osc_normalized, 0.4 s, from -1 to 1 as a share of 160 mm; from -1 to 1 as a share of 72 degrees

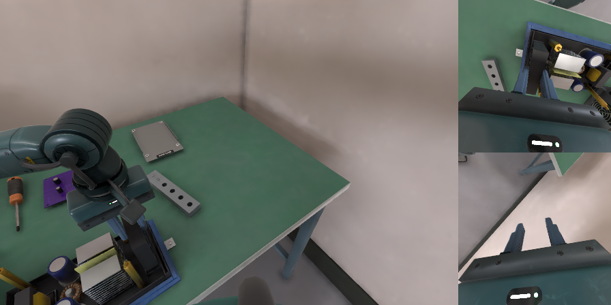R 306 -412 1070, 41 -1 -91, 89 22 40, 43. L 308 212 929, 0 -2 -100, -65 76 -1, 24. Base. Head 6 41. Camera 113 9 1299, 75 8 -65, 10 -99 0

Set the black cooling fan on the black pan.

[0.000, 0.000, 0.000, 0.000, 0.000, 0.000, 0.21, 0.010, 0.004, -0.122, 0.014, 0.001, 0.000, 1.00, 0.000, 0.000, 0.000, 0.000, 0.000]
